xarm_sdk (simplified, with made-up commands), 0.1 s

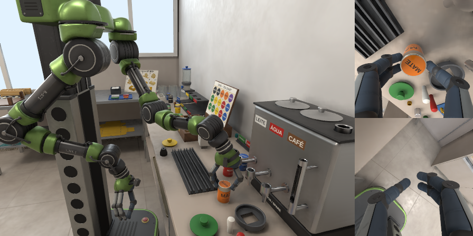R 175 -305 740, 14 -61 -78, -50 -72 48, 12, tips 0 -15 146, 12 14 147, -12 14 147. L 553 -261 854, 0 0 -100, 92 -40 0, 43, tips 0 30 146, 12 -29 147, -12 -29 147. Base. Camera 383 -919 1358, -2 94 -34, 100 2 0
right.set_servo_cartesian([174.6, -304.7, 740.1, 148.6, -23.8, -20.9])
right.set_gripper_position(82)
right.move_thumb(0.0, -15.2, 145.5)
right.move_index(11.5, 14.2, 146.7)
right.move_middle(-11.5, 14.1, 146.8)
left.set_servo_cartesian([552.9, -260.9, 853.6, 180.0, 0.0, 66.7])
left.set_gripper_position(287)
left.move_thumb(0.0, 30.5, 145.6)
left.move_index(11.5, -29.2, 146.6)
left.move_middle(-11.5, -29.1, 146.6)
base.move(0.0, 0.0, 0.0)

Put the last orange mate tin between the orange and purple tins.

right.set_servo_cartesian([174.8, -304.7, 740.0, 148.6, -23.8, -20.9])
right.set_gripper_position(80)
right.move_thumb(0.0, -14.7, 145.0)
right.move_index(11.5, 13.5, 146.6)
right.move_middle(-11.5, 14.0, 146.9)
left.set_servo_cartesian([553.1, -260.9, 868.1, 180.0, 0.0, 66.7])
left.set_gripper_position(172)
left.move_thumb(0.0, 16.2, 141.1)
left.move_index(11.5, -19.6, 144.1)
left.move_middle(-11.5, -19.7, 143.9)
base.move(-0.2, 0.1, 0.0)
